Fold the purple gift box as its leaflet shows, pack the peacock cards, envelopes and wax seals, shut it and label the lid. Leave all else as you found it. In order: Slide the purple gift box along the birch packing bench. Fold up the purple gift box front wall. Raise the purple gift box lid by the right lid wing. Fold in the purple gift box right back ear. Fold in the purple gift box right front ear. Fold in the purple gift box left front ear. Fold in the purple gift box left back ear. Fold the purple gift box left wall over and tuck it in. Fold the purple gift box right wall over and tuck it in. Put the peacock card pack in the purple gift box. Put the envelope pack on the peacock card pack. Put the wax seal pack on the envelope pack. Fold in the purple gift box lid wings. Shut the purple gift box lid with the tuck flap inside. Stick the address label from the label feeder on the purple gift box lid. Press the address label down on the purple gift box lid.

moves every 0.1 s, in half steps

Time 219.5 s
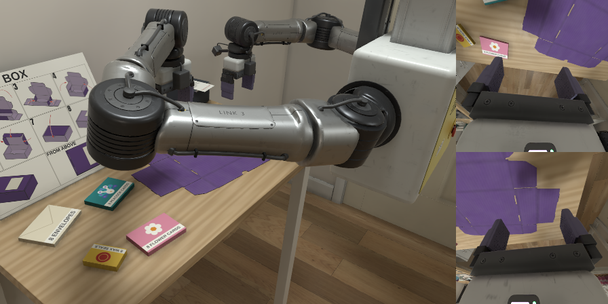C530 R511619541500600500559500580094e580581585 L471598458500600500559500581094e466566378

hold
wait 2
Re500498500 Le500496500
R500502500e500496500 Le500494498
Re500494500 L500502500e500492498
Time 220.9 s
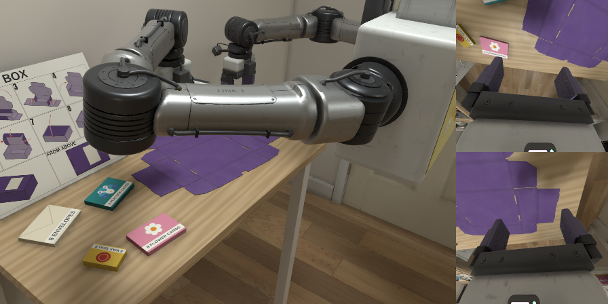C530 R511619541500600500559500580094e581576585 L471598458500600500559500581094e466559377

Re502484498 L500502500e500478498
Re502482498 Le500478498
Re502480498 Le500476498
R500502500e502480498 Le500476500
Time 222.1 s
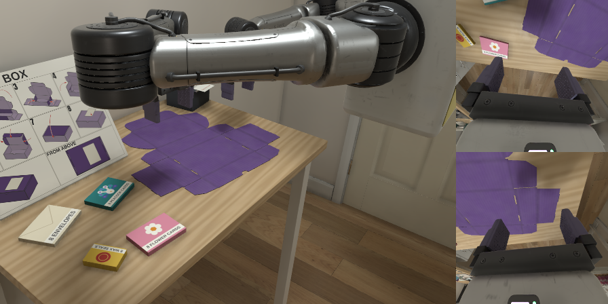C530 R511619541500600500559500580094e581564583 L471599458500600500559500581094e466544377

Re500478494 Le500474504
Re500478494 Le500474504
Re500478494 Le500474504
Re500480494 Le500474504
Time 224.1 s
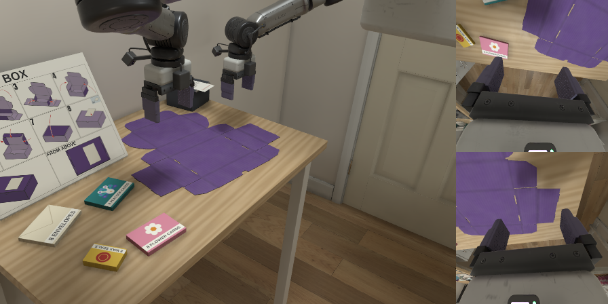C530 R511619541500600500559500580094e580543575 L471599458500600500559500581094e465521383

R500498500e500492496 Le500492502
Re500492498
hold
hold
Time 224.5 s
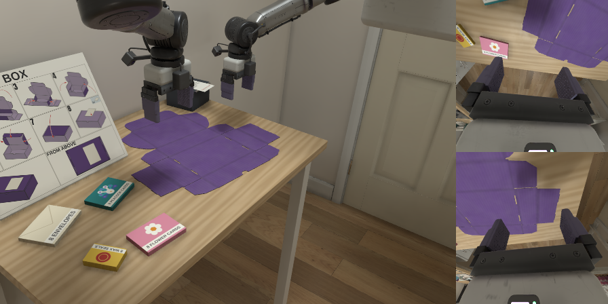C530 R511619541500600500559500580094e580542574 L471599458500600500559500581094e466520384

hold
hold
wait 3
R500500496498504500500
R502500488492508502500
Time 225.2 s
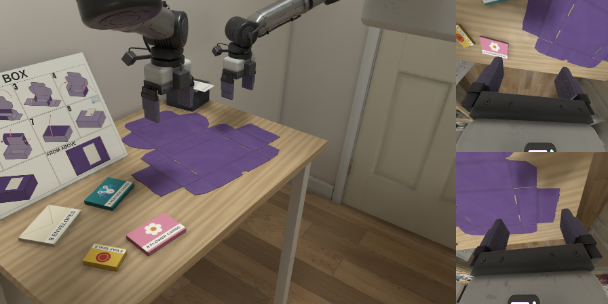C530 R511619541500600500560500580094e580542574 L471599458500600500559500581094e466520384

R502500478486516502500e506498502
R502498472480522502500e502496502
R498494464474528502500e506496504
R500494456468536502500e512502506
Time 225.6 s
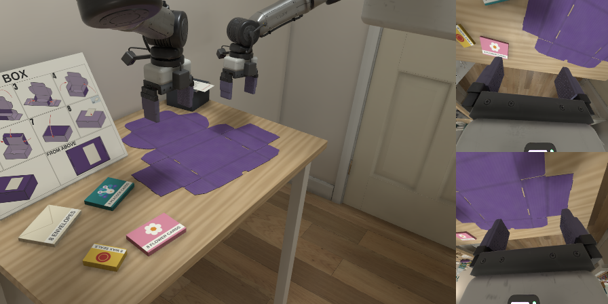C530 R512619535497599486572512569094e581542575 L471599458500600500559500581094e466519384

R500488450462544500500e514502508
R498482446458550496500e516502508
R494474444454558494500e516500508
R490466442448564490500e518500508
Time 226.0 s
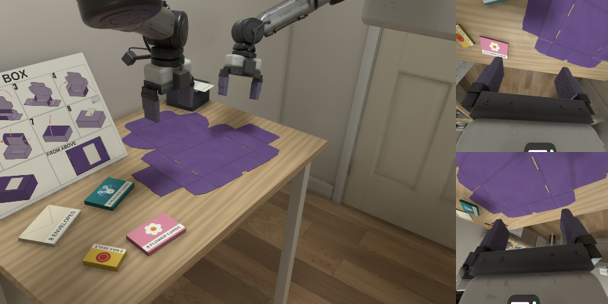C530 R511615524489591459591525532094e584543576 L471598458500600500559500581094e466519384

R486460446442570486500e520502510
R482452454438576480500e524504510
R476446462434580474500e524502510
R470442474428584468500e524500510
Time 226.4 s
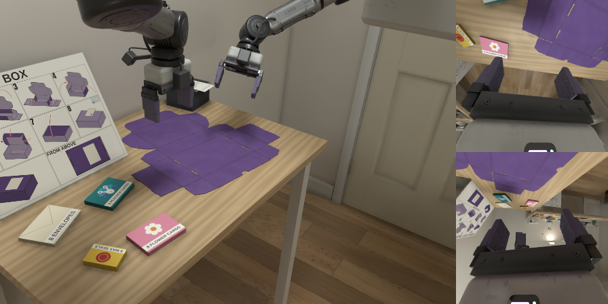C530 R507605513470569434595511469094e589543578 L471598458500600500559500581094e466519384

R468440488424586462500e526502510
R466442504420588456500e528502510
R464446520418590452500e530502510
R464454536414590450500e530502510
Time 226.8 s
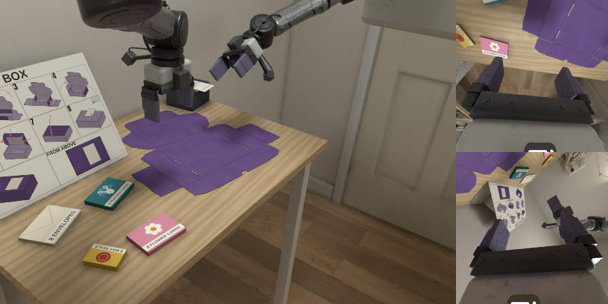C530 R500593514442543431552454428094e594542581 L471598458500600500559500581094e466519384

R470466550412590448500
R478482564410592444500
R488496572408590444500
R500512578408590444500
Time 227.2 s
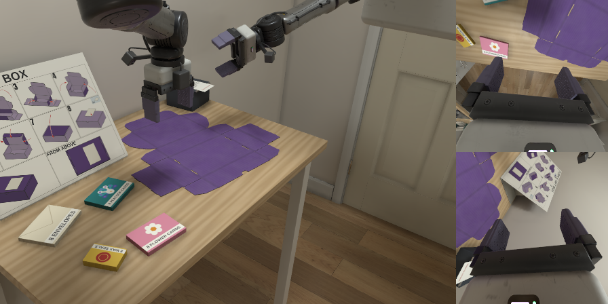C530 R495588526417533455481408466094e601542583 L471598458500600500559500581094e466519384

R514526580412590446500e530500508
R530538576416590446500e528494510
R544548568420590446500e526496508
R558554560424590448500e526498506
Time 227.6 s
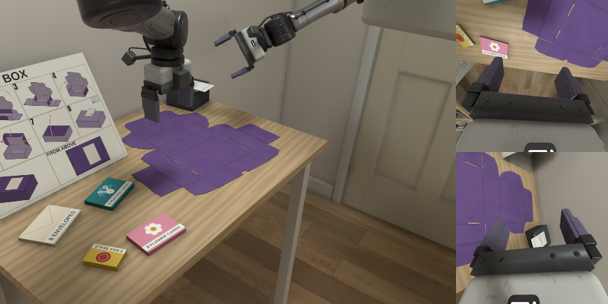C530 R501596543415551487450428548094e607542585 L471598458500600500559500581094e466520384

R568556550432588450500e526498506
R578554540440584450500e524496506
R586550526446580452500e522494506
R590546518452576454500e522494506
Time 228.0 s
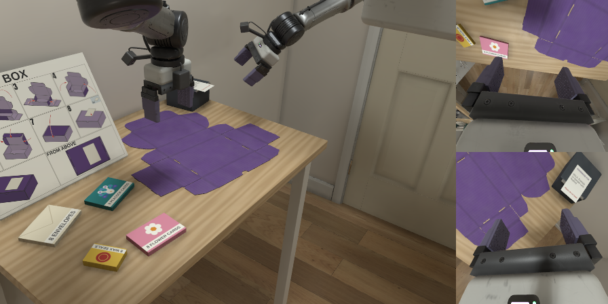C530 R517607552437578505479477595094e613541586 L471598458500600500559500581094e466519384

R590540508460572454500e520496504
R588530502468566456500e518496504
R584522496474558460500e516496504
R578516492478552462500e514496504
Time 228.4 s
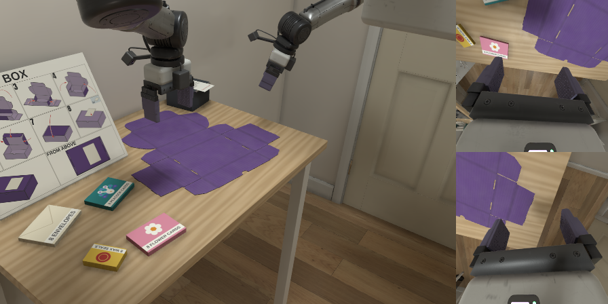C530 R536614552469595507525501597094e617541587 L471599458500600500559500581094e466520384

R570510490482544466500e512496502
R560504490486538470500e510496502
R550502492490530476500e508496502
R538500492494522480500
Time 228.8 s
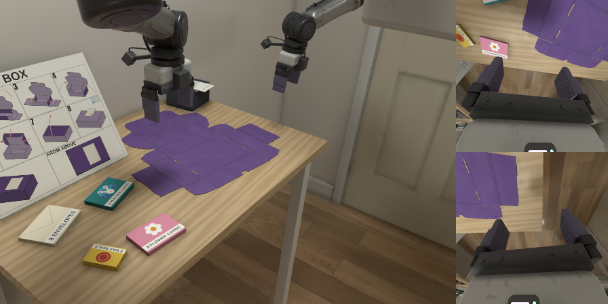C530 R549616551492600502553503585094e619540587 L471599458500600500559500581094e466520384

R528500494496516486500
R516500496496510490500
R508500498
hold
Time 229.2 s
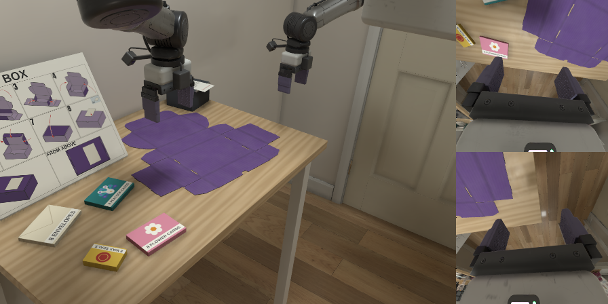C530 R554616550500600500559500580094e620540587 L471599458500600500559500581094e466520384

hold
hold
B506500500
B520500500
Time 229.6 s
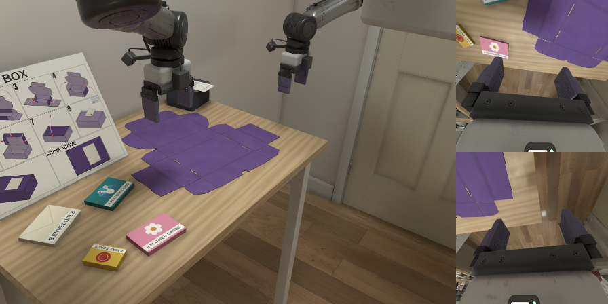C530 R553616550500600500559500581094e619540588 L470599459500600500559500581094e465520384

B535500500
B543500500
B541500500
B528500500
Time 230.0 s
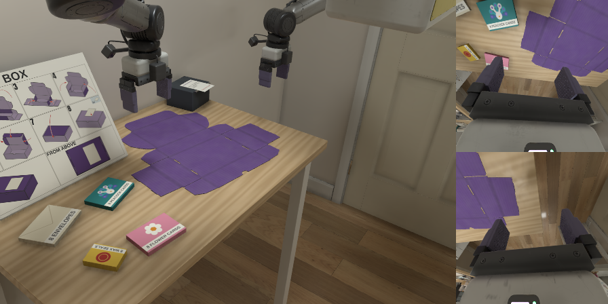C530 R538615561500600500559500581094e607540597 L456598470500600500559500581094e452520394

hold
hold
hold
hold
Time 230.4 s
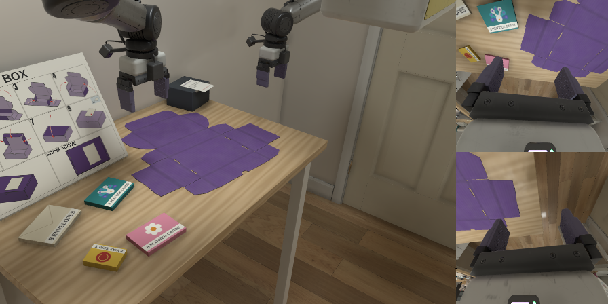C530 R538616561500600500559500581094e604540599 L455599470500600500559500581094e450520395

hold
hold
R510510468502502502460 L518528514500502500460
R520520432506504506460 L536560528500504500460
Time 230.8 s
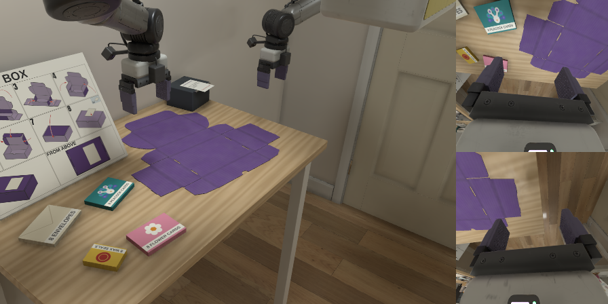C530 R539617557499600501560500580094e604541598 L457602472500600500560500580094e450521397

R532530400508504508460 L554586540500508500460
R534534386508504510500 L560598548500508500500
R534536378508504512500 L566606552500508500500e514570582
R536536376510506512460e478576444 L568608552500510500500
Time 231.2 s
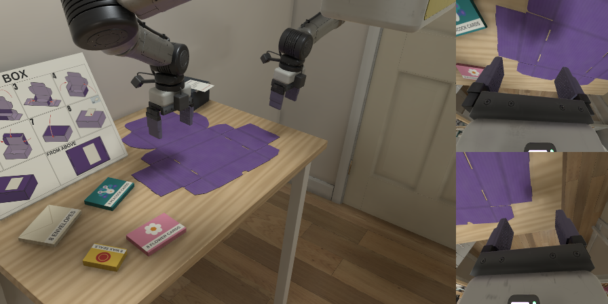C530 R547624533491599507563500578073e602554591 L470624482500600499565501576094e452535412

R536536376510506510460e476580434 L564604550502510500500
R536536376508506510460e480584422 L562600548502508500460
R538538376508506512461e486584412 L552584540502506500463
R536536378510506512500e488578404 L540562532500506500500
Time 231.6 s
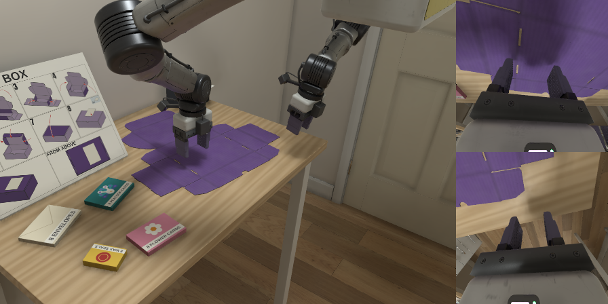C530 R555632506484598515566500575037e598572575 L482643492500600500569500572059e459549427

R534536376510504510500e488574394 L520534516
R534536376510504510500e492568390
R534538384508506510500e498558390
R530540398508504510500e502544398
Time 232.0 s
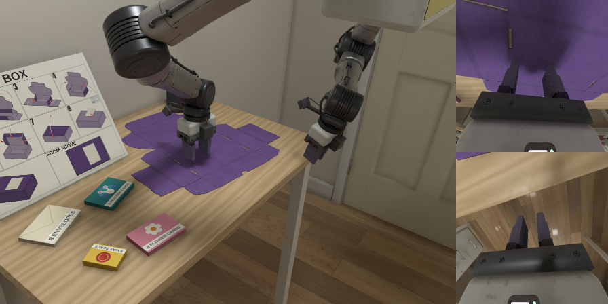C530 R562640481477595522569500572020e597586551 L484646493500600500570500572044e461552431

R516548438504502506500e502526432
R502552478e500512470
R496536502500500500500e500504492
hold
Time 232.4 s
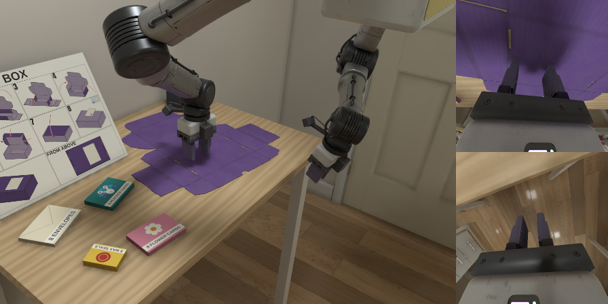C530 R563648476475594524570500572020e597590542 L484646493500600500570500572044e461552431

hold
hold
R500500502
hold
L500510500
